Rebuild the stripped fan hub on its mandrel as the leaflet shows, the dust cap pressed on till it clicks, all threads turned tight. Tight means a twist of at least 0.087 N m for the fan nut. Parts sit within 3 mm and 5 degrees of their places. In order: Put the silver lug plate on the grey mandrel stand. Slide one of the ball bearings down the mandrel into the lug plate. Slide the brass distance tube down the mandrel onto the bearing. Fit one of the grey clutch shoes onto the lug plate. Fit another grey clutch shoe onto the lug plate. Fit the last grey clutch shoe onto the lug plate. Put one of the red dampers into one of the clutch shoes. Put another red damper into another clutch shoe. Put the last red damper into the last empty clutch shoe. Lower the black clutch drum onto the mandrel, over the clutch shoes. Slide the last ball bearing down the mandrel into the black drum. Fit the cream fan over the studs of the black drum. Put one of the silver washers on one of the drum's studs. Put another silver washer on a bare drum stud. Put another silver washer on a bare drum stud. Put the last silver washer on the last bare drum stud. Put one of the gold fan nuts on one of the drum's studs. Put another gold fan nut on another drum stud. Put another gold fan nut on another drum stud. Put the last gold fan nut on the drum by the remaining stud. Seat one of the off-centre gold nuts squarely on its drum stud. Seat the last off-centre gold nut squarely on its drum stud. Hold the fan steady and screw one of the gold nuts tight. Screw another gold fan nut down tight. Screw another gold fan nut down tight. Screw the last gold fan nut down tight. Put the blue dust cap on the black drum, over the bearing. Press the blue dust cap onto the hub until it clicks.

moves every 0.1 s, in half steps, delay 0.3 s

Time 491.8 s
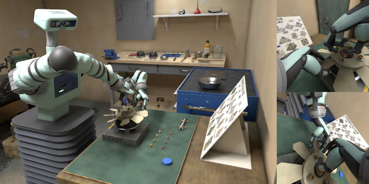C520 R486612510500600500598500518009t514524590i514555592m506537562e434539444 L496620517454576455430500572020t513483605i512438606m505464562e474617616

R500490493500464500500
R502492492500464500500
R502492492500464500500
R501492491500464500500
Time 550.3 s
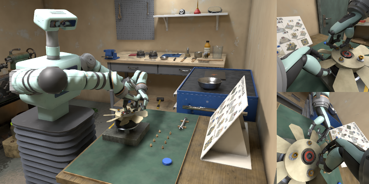C520 R490616499499600498586502552004t515527590i515551592m505538553e428553431 L496620517454576455430500572020t513483605i512438606m505464562e474617616

R498498503502400501500m500499506
R498498503503434499500t500500501m500500505
R498498503502474501500m500500504
Rm500500503
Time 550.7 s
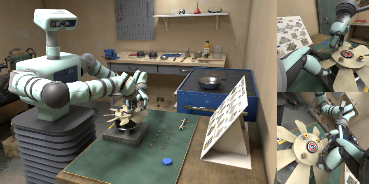C520 R490616499500600499525501597005t515527590i515553591m505537556e429566430 L496620517454576455430500572020t513484605i512438606m505464562e474617616

R496496500
Rt499502500i500498501
Rt499504500i500496501
Ri501495500
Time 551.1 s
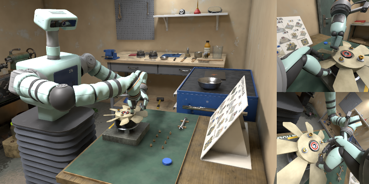C520 R490616500500600500504500600005t515527591i515553591m505536561e433570434 L496620517454576455430500572020t513484605i512438606m505464562e474617616

Rt500503500i501494500
Rt500503500i500496500
Rt500499499i500499499
Rt501501498i501497497
